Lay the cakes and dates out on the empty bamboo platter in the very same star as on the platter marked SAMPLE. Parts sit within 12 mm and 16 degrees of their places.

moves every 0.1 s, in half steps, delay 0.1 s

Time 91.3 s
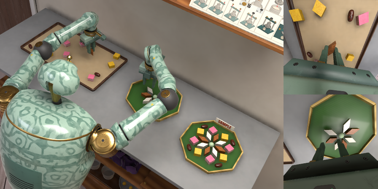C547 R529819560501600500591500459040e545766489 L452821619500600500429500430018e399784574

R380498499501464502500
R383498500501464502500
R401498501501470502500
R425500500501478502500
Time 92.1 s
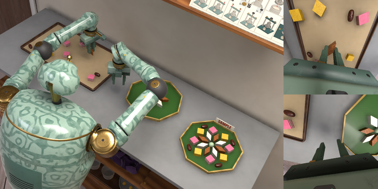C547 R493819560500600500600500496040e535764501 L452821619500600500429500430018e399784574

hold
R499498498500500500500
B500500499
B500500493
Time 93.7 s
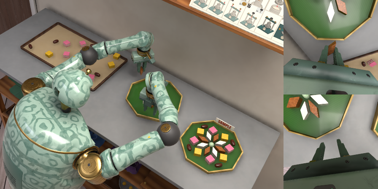C547 R534819512500600500587500450040e544764443 L526821583500600500404500471018e454784570

B499505450
B500503462
B500502474
B500501487
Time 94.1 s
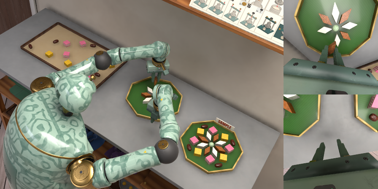C547 R541819496500600500579500439040e541764424 L543821567500600500401500485018e472784563

hold
hold
hold
hold
hold
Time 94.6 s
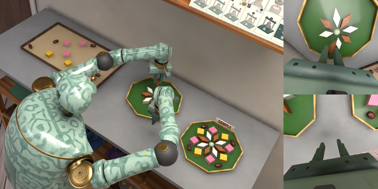C547 R542819494500600500578500437040e540764421 L544821565500600500401500486018e474784561

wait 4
L499498497
L500498496
hold
hold
hold
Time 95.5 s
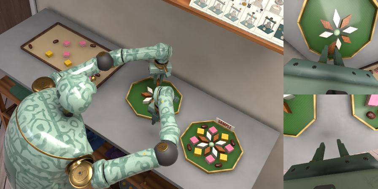C547 R542819494500600500578500438040e540764421 L544821565500600500401500486018e474784561

L502522501500502500500
L504544500
L503558499
L500558500
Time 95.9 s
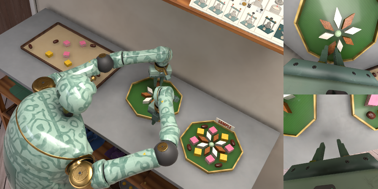C547 R542819494500600500578500437040e540764421 L545829565500600500401500487018e474789562

L498544499
L498528499
L498516499
L498508499500500500507
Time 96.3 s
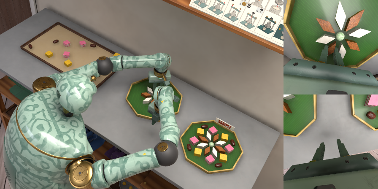C547 R542819494500600500578500437040e540764421 L545836565500600500401500487018e474793563

L500502500
hold
hold
hold
L498476499
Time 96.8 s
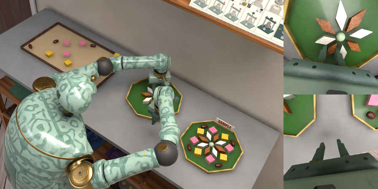C547 R542819494500600500578500437040e540764421 L545837565500600500401500487025e474794563

L498454499
R500498500 L494438503
R502498501500498500500 L483434511499500502515
R512500504500494500500 L457446534499496502500
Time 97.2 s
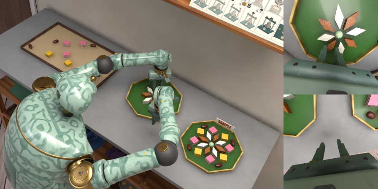C547 R542819494500600500578500438040e540764421 L545829565500600500401500487025e474789562

R520500506500492500500 L431462556500494500500
R525498509500490500500 L410482574500492500500
R529498509500488500500 L396494585499490502500
R532498508500488500500 L392500587499490502500
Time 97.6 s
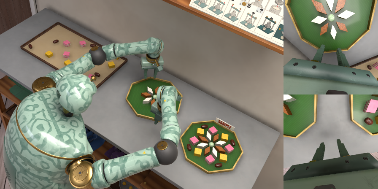C547 R546819496500600500582500442040e540764423 L532820576500600500401501483040e462786575

R532498508500488500500 L392500587497490501500
R532500508501486498500 L390500586497488501500
R531500510501486498500 L389500588499488502500
R531498510500488500500 L389500588499490502500
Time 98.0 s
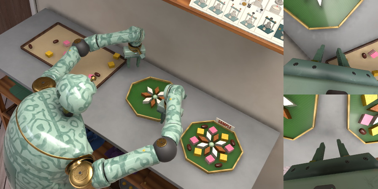C547 R553819498500600500587500451040e539764426 L509820595501600500403501475040e440787589

R534498509500488500500 L390500586499490502500
R534500509501488498500 L390500586499490502500
R531500510501488498500 L393500586499490502500
R531498510501488498500 L392500587502490501500
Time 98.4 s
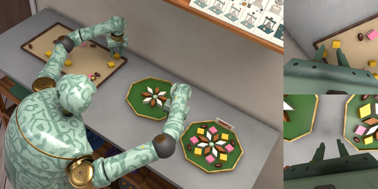C547 R561819500499600500591500459040e539765431 L485820614500600499405500468040e420788594

R532498508501488498500 L393500586502490501500
R532500508500488500500 L391500585500488500500
R534500509500488500500 L393498586500490500500
R533498511501486498500 L393500586501490503500
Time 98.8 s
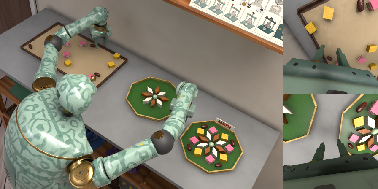C547 R568819502499600500595501468040e537767436 L462820633501600499408500460040e406789594

R531498510501488498500 L398500581501490503500
R526498507498490499500 L413498569502492501500
R520500506498492499500 L436498552502494501500
R511500501501496498500 L465498527502496501500
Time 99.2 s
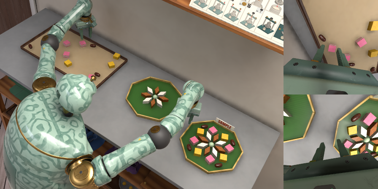C547 R574819504499600500597501476040e535770444 L440820651500600499411500454040e403789594

R503498499
L500498500
hold
hold
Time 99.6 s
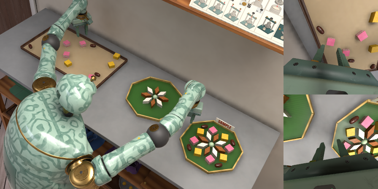C547 R576819505500600500598500478040e534770445 L436820654500600500412500452040e404788594

hold
hold
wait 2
L501498498
hold
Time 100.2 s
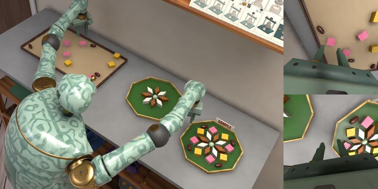C547 R576819505500600500598500478040e534770445 L436821655500600500412500452040e404788594

hold
hold
L500532500
L500560500
L498556499
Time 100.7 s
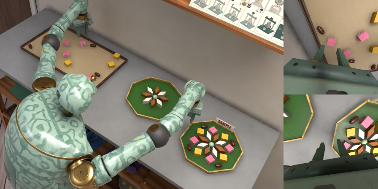C547 R576819505500600500598500478040e534770445 L436823655500600500412500452040e404790594

L499536497
L498516499
hold
hold
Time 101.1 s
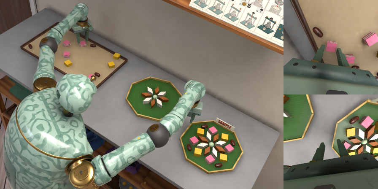C547 R576819505500600500598500478040e534770445 L436832655499600500412500453040e401793594

hold
L499512497501502498500
L500524496
L499522497
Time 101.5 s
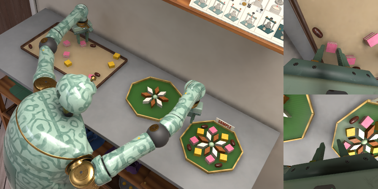C547 R576819505500600500598500478040e534770445 L436834654500600500412500453040e400793594

L498514499
hold
hold
hold
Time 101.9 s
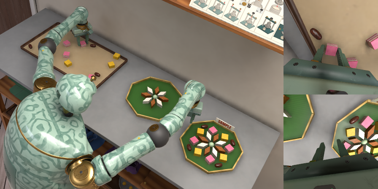C547 R576819505500600500598500478040e534770445 L436837654500600500412500453040e399795593

L500500500500500500497
hold
L498500499500500500497
hold
L499498497500500500497
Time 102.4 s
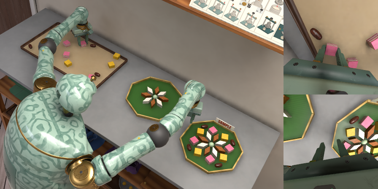C547 R576819505500600500598500478040e534770445 L436837654500600500412500453033e399795594

L501498498
L500498500500500500497
hold
hold
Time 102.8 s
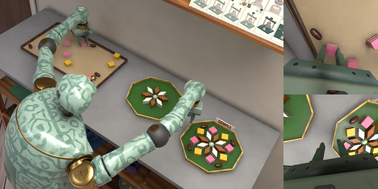C547 R576819505500600500598500478040e534770445 L436837654500600500412500453030e399795594

L498498499500500500497
hold
hold
L498478499500500500497
L499454497
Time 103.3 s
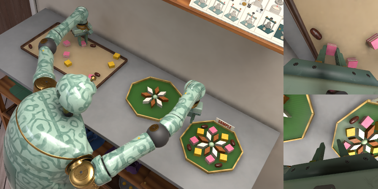C547 R576819505500600500598500478040e534770445 L436837654500600500412500453027e399795594

L506438494
L513434489500498500500
L538446471500494500500
L563460450500492500500
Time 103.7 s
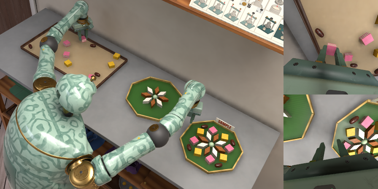C547 R576819505500600500598500478040e534770445 L438826653500600500412500453026e402791594

L583478433500490500500
L595492424500490500500
L599498421500488500500
L600498420498488499500
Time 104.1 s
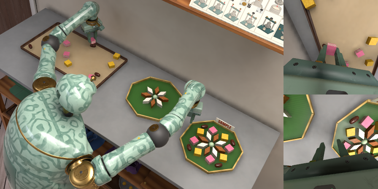C547 R576819505500600500598500478040e534770445 L454820640500600501415501447026e404790594

L600498420498488499500
L600500420498488499500
L601500418498488499500
L600498420500488500500
